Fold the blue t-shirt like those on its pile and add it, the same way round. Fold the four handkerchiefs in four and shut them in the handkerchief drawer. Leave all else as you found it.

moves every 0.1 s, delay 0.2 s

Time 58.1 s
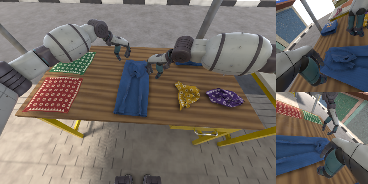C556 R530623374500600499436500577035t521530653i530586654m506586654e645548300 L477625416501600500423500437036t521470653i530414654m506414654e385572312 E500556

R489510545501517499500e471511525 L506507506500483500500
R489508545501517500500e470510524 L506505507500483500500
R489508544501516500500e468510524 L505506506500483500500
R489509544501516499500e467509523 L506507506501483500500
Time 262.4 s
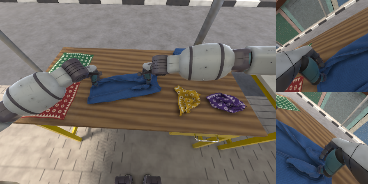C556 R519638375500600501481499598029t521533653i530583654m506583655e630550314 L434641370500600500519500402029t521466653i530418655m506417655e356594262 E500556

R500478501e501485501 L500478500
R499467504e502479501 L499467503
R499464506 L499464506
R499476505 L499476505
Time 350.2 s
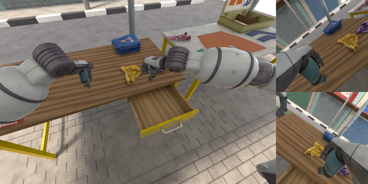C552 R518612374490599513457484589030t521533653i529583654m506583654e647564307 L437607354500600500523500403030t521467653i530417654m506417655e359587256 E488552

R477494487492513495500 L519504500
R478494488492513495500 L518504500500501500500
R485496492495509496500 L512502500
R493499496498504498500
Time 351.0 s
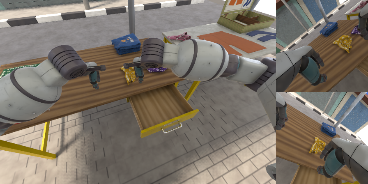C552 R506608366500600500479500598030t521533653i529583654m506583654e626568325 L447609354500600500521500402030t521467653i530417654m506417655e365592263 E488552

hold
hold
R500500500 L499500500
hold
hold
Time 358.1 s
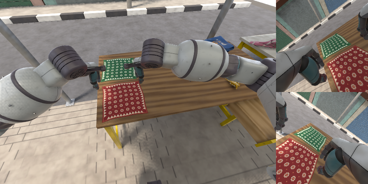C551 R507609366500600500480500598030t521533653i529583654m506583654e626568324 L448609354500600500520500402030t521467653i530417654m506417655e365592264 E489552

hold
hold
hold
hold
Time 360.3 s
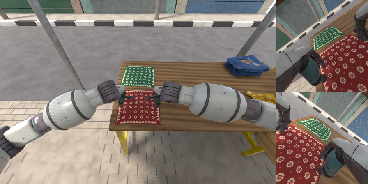C548 R535641359501600500499500600032t521532653i529584654m506584654e642582290 L478642359500600500500500400032t521468653i530416654m506416655e375605280 E500548

L500503500
hold
hold
hold
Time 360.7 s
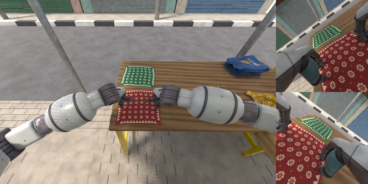C548 R535644359500600500499500600032t521532653i529584654m506584654e642584289 L478646359500600500500500400032t521468653i530416654m506416655e376607279 E500548

hold
R501499500
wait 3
R500501500 L500501500
R500502500 L500502500
R500503500 L500503500
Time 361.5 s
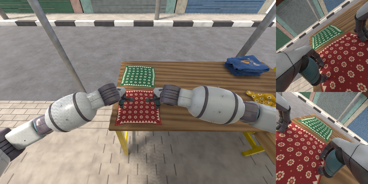C548 R535644359500600500499500600032t521532653i529584654m506584654e642584289 L478646359500600500500500400032t521468653i530416654m506416655e376607279 E500548

R500503500 L500503500
R500504500 L500503500
R500504500 L500503500
R499503500 L500504500
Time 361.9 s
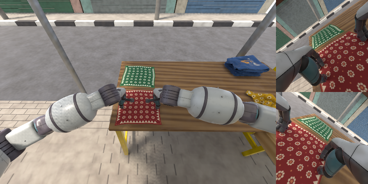C548 R535645359500600500499500600032t521532653i529584654m506584654e642584288 L478647359500600500500500400032t521468653i530416654m506416655e376607279 E500548

R499503499 L500504500
R500504499 L500504500
hold
R500503500t501499501i501500501 Lm500499500
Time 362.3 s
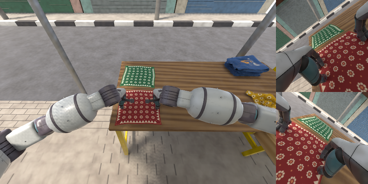C548 R535646359500600501500499600031t521532653i529584654m506584654e642585289 L478648360500600500500500400032t521468653i530416654m506416655e376608278 E500548

hold
Li500500501
hold
Ri500501500
R500504500499500500500t500503500i500497500m500497500 Lt500498500i500502500m500502500
Rt500504499i500496499m500499500 Lt501495499i500504499
R500503499t501510498i500493498m500498499 Lt501489498i500507498m500503499
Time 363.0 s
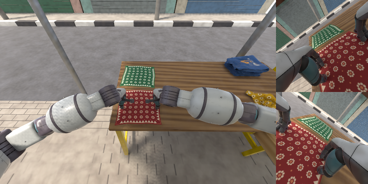C548 R535646360500600501500499600031t521532653i530584655m506584654e642585289 L478648360500600500500500400032t521468653i530416655m506416654e376608278 E500548

Rt501514497i500490498m500497499 Lt501487497i500509498m500503499
R500503500t502518495i500488497m500495498 L499503500t502483495i500510497m500505498
Rt502517495i499489497m500494499 Lt502484495i500510497m500506498
Rt501510497m500495499 Lt501489497m500505499
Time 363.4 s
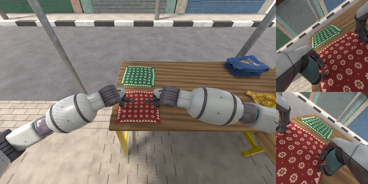C548 R535646359500600500500500600014t522543651i530575653m506581653e642585288 L478648360500600500500500400017t522458651i530424653m506419653e376608278 E500548

R500502499t500503499i500497499m500498500 L500502500t500496500i500503500
R500503499t500500501i500498500m500500501 Lt499501501i500501501m500501501
Rt500497502i500500501 L500502500t499503502i500500501
Rt499495502i500501501m500501501 L500503500t499505502i500499501m500500501
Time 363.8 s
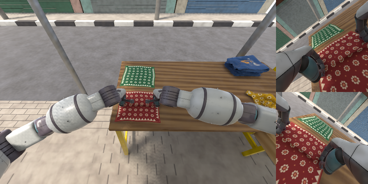C548 R535647359500600500500500600001t523551649i529571652m506575652e642585288 L478648359500600500500500400000t523447648i530430652m506425652e376608278 E500548

Rm500501501 Lt499506502i500498501m500499501
Rt499495501i500502501 Lt499506503i500497502m500499502
R500504500m500501501 L500504500t499506502i500496502
hold
R500504500t500498501 L500504500i500498501m500500501
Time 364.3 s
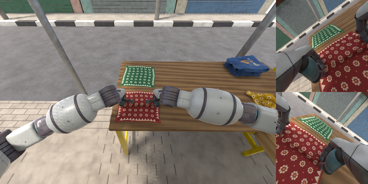C548 R535646359500600500500500600005t522548651i529571653m506575653e642585289 L478648360500600500500500400004t522452651i530430653m506425653e376608278 E500548

Rt500502500i500499500m500499500 L500504499t500500501i500500501m500501500
R500503499t501509498i500495499m500497500 Lt501496499i500502499m500502500
Rt501512496i500492498m500496499 Lt501494499i500503499m500502500
L500504500t501495499m500502500
Rt502514495i500490497m500496499 L500503500t501492498i500505499m500503500
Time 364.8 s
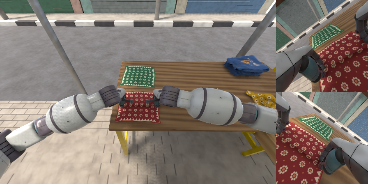C548 R535646359500600500500500600004t522548651i529569653m506574653e642585288 L478648359500600500500500400006t522453652i530429654m506426653e376608278 E500548

R500504500t502514495 Lt501488496i500508498m500504499
Rt502518494i500488496m500496499 Lt502482493i500512496m500506498
R500504499t502519493i500487495m500496499 Lt502481493i500513495m500506498
R500503499t502520492m500496499
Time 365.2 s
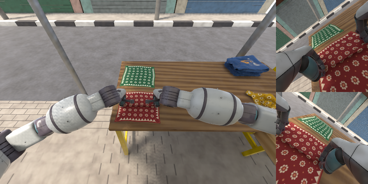C548 R535646359500600500500500600000t522550651i530568653m506571652e642585288 L478648359500600500500500400000t522449651i530432653m506429653e376608278 E500548

Rt502520492i499486495m500495499 L500503500t503483493i499514495m501504499
Lt502482493i499515494
R500504500i499485494
Rt503521492m500495498 Lm500504499
Ri499485494 Li498516494
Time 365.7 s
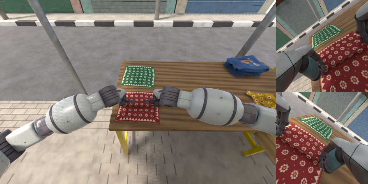C548 R535646359500600500500500600000t522550651i530568654m506569653e642585288 L478648359500600500500500400000t522446651i531432654m506434652e376608278 E500548

Lt503482492
R500504500i499484494m501495498 Lm500504498
Rt503522491 L499504500t503481492i499516493m500504498
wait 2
R500500499 L499500499
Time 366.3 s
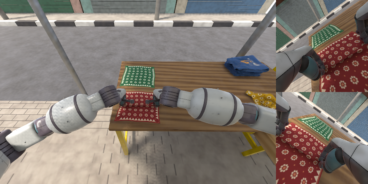C548 R535646359500600501500499600000t522550652i531568654m506568653e642585288 L478648359501600500500500400000t521446651i530433654m506435652e376608278 E500548

R500497498499501500500 L499497499500499501500
R500493499 L499494499
R500491499 L500491498
R500488496 L500487496
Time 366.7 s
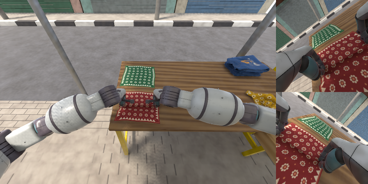C548 R535645358500600500500500600000t522550652i531568654m506568653e642585288 L478647358500600500500500400000t521446651i529433654m506435652e376608278 E500548

R500486494 L500485494
R500484493 L500484493
R500484493 L500485492
R500484493e503491502 L500485493
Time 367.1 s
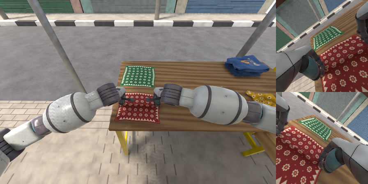C548 R535640356500600500501500600000t522550652i531568654m506568653e643583288 L478641357500600500500500400000t521446651i529433654m506435652e375607278 E500548

R500485494m500495498 L500486494
R500491497 L500491497
R500497499 L500497499
hold
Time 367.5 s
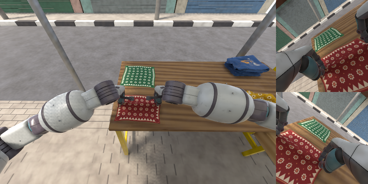C548 R535633353500600500500500600000t522550652i531568654m506568653e644580288 L478635354500600500500500400000t521446651i529433654m506435652e375605279 E500548

hold
hold
R500492496 L500491495e498494503
R500483492 L500483491
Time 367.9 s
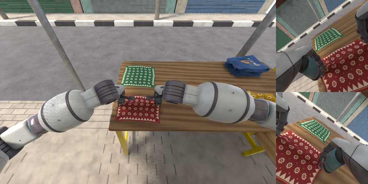C548 R535633353500600500500500600000t522550652i531568654m506568653e644580288 L478635354500600500500500400000t521446651i529433654m506435652e375605280 E500548

R500478490 L501478490
R500479489 L501480490
R500479490 L501478491
R500479491500499500500 L500479491499501500500
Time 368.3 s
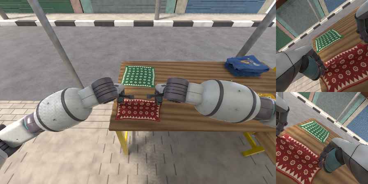C548 R535627350500600500501500600000t522550652i531568654m506568653e645578289 L478628351500600500500500400000t521446651i529433654m506436652e374603281 E500548

R500482493e502489502 L500482492
R500485495 L500485494
R500486496 L500486496
R500487496499500500500 L500487496
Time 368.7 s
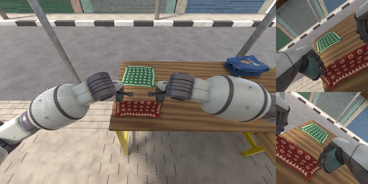C548 R535619347500600500500500600000t522550652i531568654m506568653e646575289 L478620347500600500500500400000t521446651i529433654m506436652e374601283 E500548

R500486497 L500486497
R500487497 L500487497
R500492498 L500492498
R500497499 Le500496504
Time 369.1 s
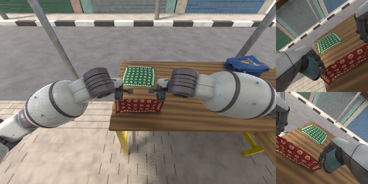C548 R535613345500600500500500600000t522550652i531568654m506568653e647573290 L478614346500600500500500400000t521446651i529433654m506436652e374600285 E500548

hold
L500500500
hold
hold
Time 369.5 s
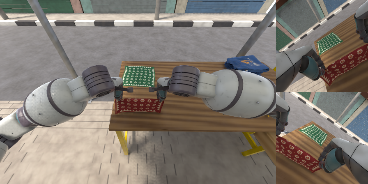C548 R535611345500600500500500600000t522550652i531568654m506568653e646572290 L478613345500600500500500400000t521446651i529433654m506436652e374598286 E500548

hold
Ri498484493 L500500500
hold
hold
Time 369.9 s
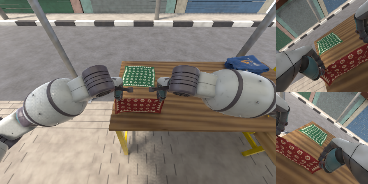C548 R535611345500600500500500600000t522550652i531568654m506568653e646572290 L478613345500600500500500400000t521446651i529433654m506436652e374598286 E500548

Rt503522491
hold
R500502504 L500502503
R500506510499500500500 L500506509499500500500
